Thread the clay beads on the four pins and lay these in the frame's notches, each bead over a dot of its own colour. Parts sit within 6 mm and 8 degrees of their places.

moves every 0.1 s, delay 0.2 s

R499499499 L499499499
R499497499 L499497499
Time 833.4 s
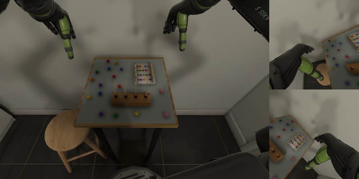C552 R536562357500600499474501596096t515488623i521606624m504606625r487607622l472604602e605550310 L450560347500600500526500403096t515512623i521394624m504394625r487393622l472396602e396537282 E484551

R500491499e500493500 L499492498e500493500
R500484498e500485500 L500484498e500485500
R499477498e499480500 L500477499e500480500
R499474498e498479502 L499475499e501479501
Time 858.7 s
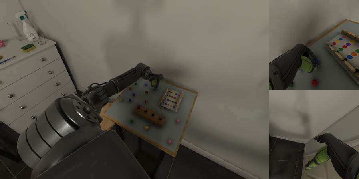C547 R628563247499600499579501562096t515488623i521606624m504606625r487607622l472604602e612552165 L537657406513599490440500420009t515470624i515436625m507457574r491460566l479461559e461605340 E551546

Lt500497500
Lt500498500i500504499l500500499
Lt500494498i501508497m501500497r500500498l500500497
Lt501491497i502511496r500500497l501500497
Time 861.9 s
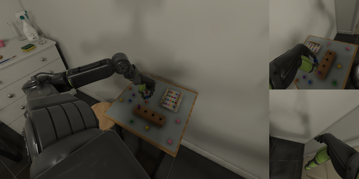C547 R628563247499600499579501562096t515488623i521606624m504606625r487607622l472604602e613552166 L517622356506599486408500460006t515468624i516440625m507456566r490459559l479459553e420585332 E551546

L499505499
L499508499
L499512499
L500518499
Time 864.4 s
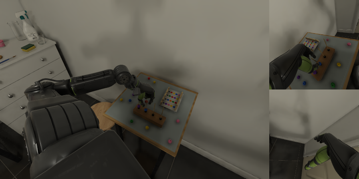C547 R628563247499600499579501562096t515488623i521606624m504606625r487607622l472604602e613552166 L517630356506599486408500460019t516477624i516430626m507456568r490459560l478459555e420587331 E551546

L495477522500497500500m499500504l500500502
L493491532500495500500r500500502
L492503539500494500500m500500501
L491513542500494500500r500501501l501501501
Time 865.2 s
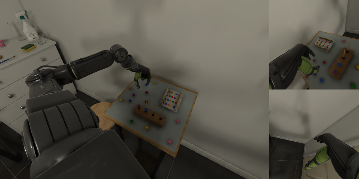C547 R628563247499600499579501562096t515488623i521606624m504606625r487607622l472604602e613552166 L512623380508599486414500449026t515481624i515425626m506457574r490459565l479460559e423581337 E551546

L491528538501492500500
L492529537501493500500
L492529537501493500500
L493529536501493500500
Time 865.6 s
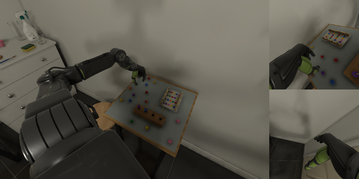C547 R628563247499600499579501562096t515488623i521606624m504606625r487607622l472604602e613552165 L509637400510599487421500439026t515481624i515425626m506457574r490460566l478461560e432588340 E551546

L493529533501494500500
L494524526
L496517518501498500500
L498508508
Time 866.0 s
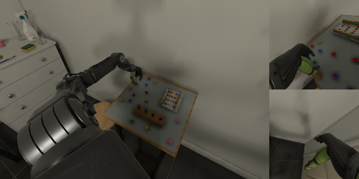C547 R628563247500600499579501562096t515488623i521606624m504606625r487607622l472604602e612552165 L506650416511599487427499432026t515481624i515425626m506457574r490460566l478461560e445595342 E551546

L499502501
L500499499501500501500
hold
hold
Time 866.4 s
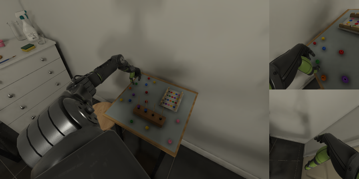C547 R628563247499600499579501562096t515488623i521606624m504606625r487607622l472604602e612552165 L505653419511599488428500431026t515481624i515425626m506457574r490460566l478461560e448596343 E551546

hold
hold
hold
L499497498
hold
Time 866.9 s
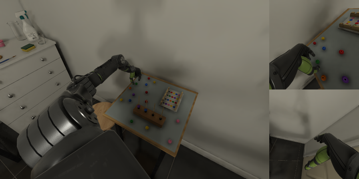C547 R628563247499600499579501562096t515488623i521606624m504606625r487607622l472604602e612552165 L505654419511599488428500431026t515481624i515425626m506457574r490460566l478461560e448596343 E551546

hold
hold
L501504499t500488500i500513500
L501509499
L501510499t500489500i500510500
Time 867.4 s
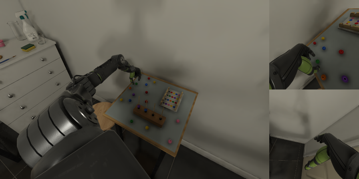C547 R628563247499600499579501562096t515488623i521606624m504606625r487607622l472604602e612552165 L505653419511599489428500431025t515481624i515426626m506457574r490460566l478461560e448596343 E551546

L500508499t500497500i501505499
Lt500498500
Lt500501500i500502500
Lt500496499i500506499m500500499r500500499l501500499
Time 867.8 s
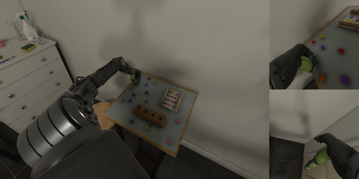C547 R628563247499600499579501562096t515488623i521606624m504606625r487607622l472604602e612552165 L505658419511599488427500431007t515469624i515438625m507456574r490460566l478461560e450598342 E551546

Lt501492498i502510497m500500497r500500497l501500497
Lt501490497i502511496
L500499499t501493498i501506498m500500497r500500497l501500497
Lt500495499i500503500m500500497r500500497l501500497
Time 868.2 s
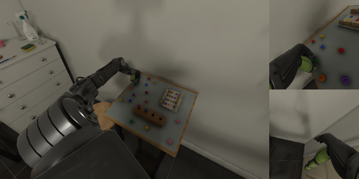C547 R628563247499600499579501562096t515488623i521606624m504606625r487607622l472604602e612552165 L505658419511599488427500431006t515469624i516441625m507456573r490460565l479461559e450598342 E551546

Li500504499m500500497
L500497499m500500497r500499498l500499499
L500489499l500499499
L500479498i501504499
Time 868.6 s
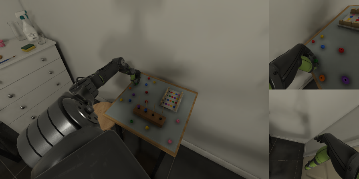C547 R628563247499600499579501562096t515488623i521606624m504606625r487607622l472604602e612552165 L505658419511599488428500431006t515469624i516441625m507456568r490460561l480461555e450598343 E551546

L501470492500501500500r499499500l500499500
L504464483500503500500
L508463473500505499500
L511465464500506499500i501506498r500499499
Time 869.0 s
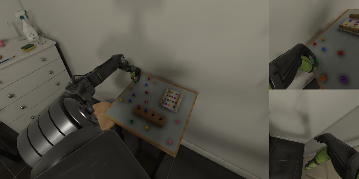C547 R628563247499600499579501562096t515488623i521606624m504606625r487607622l472604602e612552165 L506650418510599488427500431006t515469624i516441625m507456567r490459560l479460554e446595342 E551546

L512469458500507500500t501493498i501507498m500500499l500500499
L513473456499507500500i501508498m500499498r500499498l500500498e476479496
L514476455499508500500t501491498i501509498r500499498e481480497
L514478454499508500500t501490498i501510497m500499498r500499498l500499498
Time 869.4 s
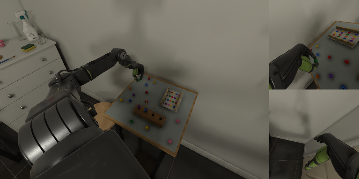C547 R628563247499600499579501562096t515488623i521606624m504606625r487607622l472604602e613552165 L510634402509599488421500439006t515469624i516441625m507456567r490458559l478459554e431586340 E551546

L514480453499508500500t501492498i501509497m500500498r500499498
L514482453499508499500t501494499i501506498r500500499
L514483452500507499500t501496499i501504499m500501501r500501501l501500501
L514485451500507500500t500497499i500503499m500501502r500501502l501501502
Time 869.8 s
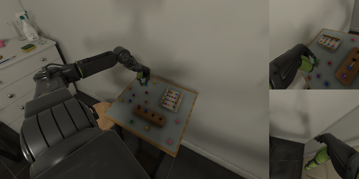C547 R628563247499600499579501562096t515488623i521606624m504606625r487607622l472604602e613552165 L516626382508599487414500449006t515469624i516441626m507455564r490457557l478458552e425580339 E551546

L514488452499507500500t500497499m500501504r500501503l501501503
L513491456499506500500t500498499i500502499m500500504r500501503l500501503
L510496464m500500504r500501503
L507500475500502500500t500496499i500503499l500501502
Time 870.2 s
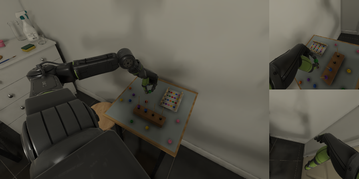C547 R628563247499600499579501562096t515488623i521606624m504606625r487607622l472604602e613552166 L522620361507599486409500458006t515469624i516441626m507456567r490458559l479459554e424578339 E551546

L503501487t501492498i501507498m499500501l501500500
Lt501493499m500500498r500499498l501500499
L499500499499500499500t501495499i501505499
Lt500495499
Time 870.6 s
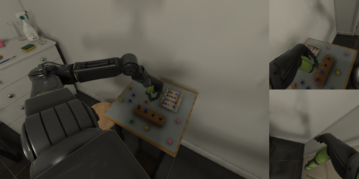C547 R628563247499600499579501562096t515488623i521606624m504606625r487607622l472604602e612552166 L525620352506599486408500460006t515469624i516441625m506456570r490459562l479460556e424578339 E551546

L500499499t500495499
Lt500496499
hold
hold
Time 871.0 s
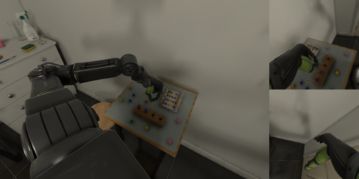C547 R628563247499600499579501562096t515488623i521606624m504606625r487607622l472604602e613552166 L525620352507599485408500460006t515469624i516441626m507456568r490458560l479460555e424579339 E551546

Lt500496499i500504499r500500501
L499499500t500497499i500503499m499500501
Lt500498499l500500501
Li500502499m500500502r500501502l500500502
L499499499t500496499i500504499m500500502
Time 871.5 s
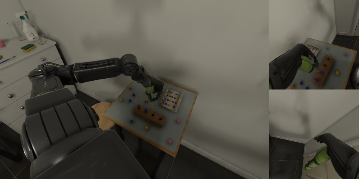C547 R628563247499600499579501562096t515488623i521606624m504606625r487607622l472604602e612552166 L525620352507599485408500460006t515469624i516441626m506456568r490458561l479460555e424579339 E551546

Lt501495499i501504499m500500501
Lt501494499i501505499m500500499r499500499l500500499
L501500497m500500498r499499498l500500498
L504501494t500495499
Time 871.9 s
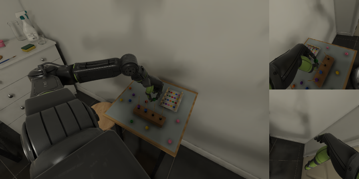C547 R628563247499600499579501562096t515488623i521606624m504606625r487607622l472604602e612552166 L525620352507599485408500460006t516469624i516441626m506456570r490459562l479460557e424579339 E551546

L504502493t500496499
L502503496
L500503498
L499503499t500496499
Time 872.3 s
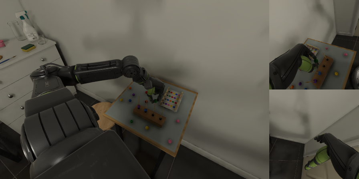C547 R628563247499600499579501562096t515488623i521606624m504606625r487607622l472604602e612552166 L526622351507599485408500460006t516469624i516441626m506456568r490459561l478460555e425580339 E551546

L499504499
L499506499
L499510499t500497500i500504499
L500516499m500500501l501500501
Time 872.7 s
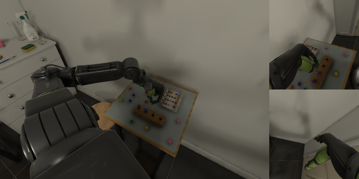C547 R628563247499600499579501562096t515488623i521606624m504606625r487607622l472604602e613552166 L526624350507599485408500460006t516469624i516441626m506456568r490459561l478460555e425581339 E551546

L500521499r500500501
L500525500t500497499i501503499
L499528499t500498499i501502499m500500501r500501501l500500501
L500528499i500502499m500500502r500501501
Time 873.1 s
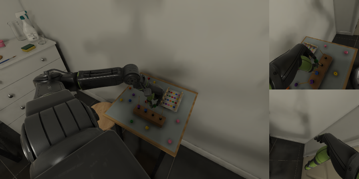C547 R628563247499600499579501562096t515488623i521606624m504606625r487607622l472604602e612552166 L527633351507599485408500460007t515470625i516441626m506456569r490459561l479460556e426586337 E551546

L500524499r500501502l500500501
L500518499t500494499i500504499r500500501
L499512499m500500499r500499499l501500500
Lm500500498l501500499
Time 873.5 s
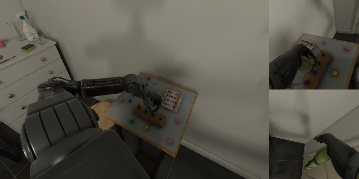C547 R628563247499600499579501562096t515488623i521606624m504606625r487607622l472604602e612552166 L527644350507599485408500460007t515470624i516441625m506456571r490460563l478460557e426592334 E551546

hold
hold
Lt500498499i500503499
L500496499t500499500i500499500m500500501
L500489499t500502500i500498500
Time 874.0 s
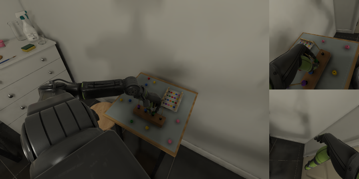C547 R628563247499600499579501562096t515488623i521606624m504606625r487607622l472604602e612552166 L527646350507599485408500460006t515469624i516440626m507456569r490459562l479460556e426593333 E551546

L500480499t500504500i499496500
L499469500t500511500i499488500m500500501r500500501l500500501
L499459500t500511500i500486500m500500502r500500502l500500502
L499454501i500490500
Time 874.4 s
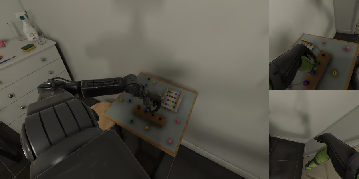C547 R628563247499600499579501562096t515488623i521606624m504606625r487607622l472604602e612552166 L527641350507599485408500460009t515471625i515438626m507456570r490459562l479460556e426591334 E551546

L498455504t500503500m500500502r500500502l500500502
L496464512m500500502r500500502
L494477521
L491494530r500501501l500501501
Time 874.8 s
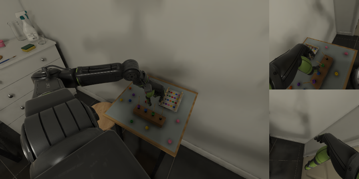C547 R628563247499600499579501562096t515488623i521606624m504606625r487607622l472604602e612552166 L526621352507599486408501460026t515482625i515425626m507456572r490459564l478460558e425578340 E551546

L489510535m500500501r500501501
L489524534
L490533531l501500500
L492539526
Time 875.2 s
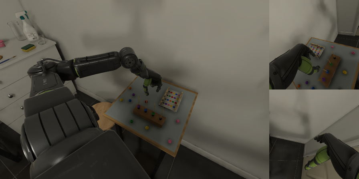C547 R628563247499600499579501562096t515488623i521606624m504606625r487607622l472604602e612552166 L523620364507599485408500460026t515482625i515425626m507456574r490460566l478461559e425576340 E551546

L494543520
L496544514
L497542509
L498535504
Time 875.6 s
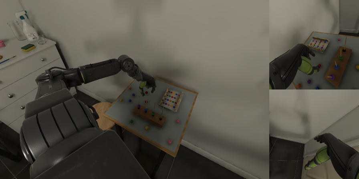C547 R628563247499600499579501562096t515488623i521606624m504606625r487607622l472604602e612552165 L520639376507599485408500460026t515482625i515425626m507456574r490460566l479461559e429589338 E551546

L499525501
L499512500
L499503499
hold
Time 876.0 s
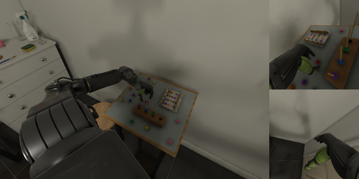C547 R628563247499600499579501562096t515488623i521606624m504606625r487607622l472604602e612552165 L519653378507599485408500460026t515482625i515425626m507456574r490460566l479461559e432595336 E551546

hold
L501504500t500493500i500507500
L502509501t500487500i500513500
L502510500t500488500i501513500
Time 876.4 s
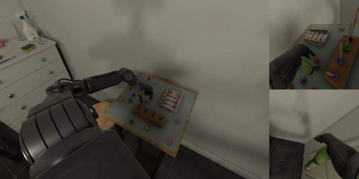C547 R628563247499600499579501562096t515488623i521606624m504606625r487607622l472604602e612552165 L519654378507599485408500460026t515482625i515425626m507456574r490460566l479461559e432595336 E551546

L501508500t500497499i500505499
L500504499501500500500t500493498i501508498m500500498r500500498l500500499
Lt500499499i500503499m499500500r500499500l500500501
Lt500495499i501506499m500500499r500500499l500500499
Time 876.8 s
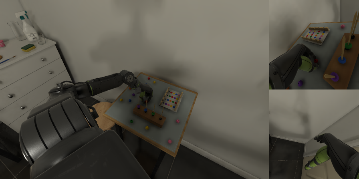C547 R628563247499600499579501562096t515488623i521606624m504606625r487607622l472604602e612552165 L520658379507599485408500460009t515471624i516438625m507456574r490460566l479461559e434598335 E551546

Lt501491498i502509497m500500497r500500497l500500498
Lt501490498i502511497l501500497
Lm500500497r500500497
Li501509497m500500497r500500497l501499498
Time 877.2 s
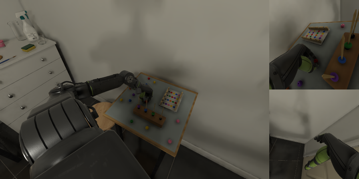C547 R628563247499600499579501562096t515488623i521606624m504606625r487607622l472604602e613552166 L520658379507599486408500460006t515469624i516441625m506456572r490460564l479461558e434598335 E551546

Lt501490497m500500497l501499498
L499499499m500500497r500500497l500500498
L499491499m500500497r500499497l500500498
L500480498t501491498i501507498m500500497l500500498
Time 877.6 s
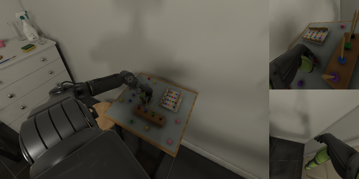C547 R628563247499600499579501562096t515488623i521606624m504606625r487607622l472604602e613552166 L520658379506599486408500460006t515469624i516442625m507456568r490460560l479460555e433598335 E551546

L502468495t501495499i500504499m500500497l500499498
L504460491t501496499i500503499m500499499r499498499l500499499
L507457484m500500501r499499500l500499500
L510457477i501505499r500500501l500500501
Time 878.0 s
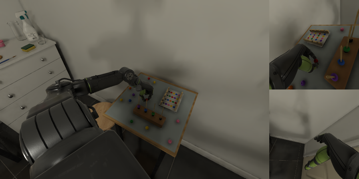C547 R628563247499600499579501562096t515488623i521606624m504606625r487607622l472604602e612552165 L521648378507599486408501460006t515469624i516441625m507456564r490459558l479460552e430592337 E551546

L512460472
L513462469t501494499i501506498
L515466466t501493498i501507497r500499499l500500499
L516470464t501492498i501508497m500499499l500499499
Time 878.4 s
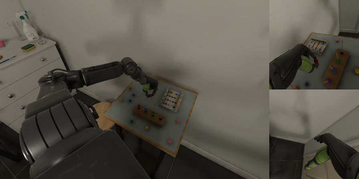C547 R628563247499600499579501562096t515488623i521606624m504606625r487607622l472604602e612552165 L524633369506599486408500460006t515469624i516441626m507456565r490458558l478459553e428585339 E551546

L516477463499500500500t501491497i501509497m500499498r500499498l500499498
L515485465t501490497i501510497
L512496474m500500498
L507505484
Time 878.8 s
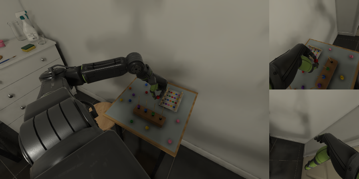C547 R628563247499600499579501562096t515488623i521606624m504606625r487607622l472604602e612552166 L531620354506599486408500460006t515469624i516441625m507455565r490458557l478459552e431584341 E551546

L502505492t501492498i501508497
Lt501495499i501505499
Lt501497499i500503499m500500502r500500501l501500501
Lm500501503r500500502l501501502
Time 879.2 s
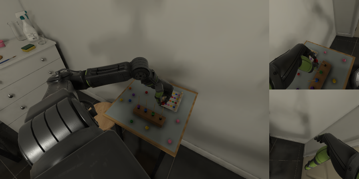C547 R628563247499600499579501562096t515488623i521606624m504606625r487607622l472604602e612552166 L534620346506599486408500460006t515469624i516441625m507455563r490457556l478458551e434588341 E551546

L500500499r500501502
L502501496m500500502
L504502493
L503502494
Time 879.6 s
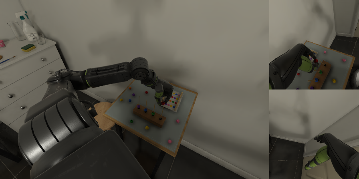C547 R628563247499600499579501562096t515488623i521606624m504606625r487607622l472604602e612552166 L535621346506599486408500460006t516469624i516441625m507456565r490458558l479459553e434588341 E551546

L501502497
L499503499
L499504499
L499505499
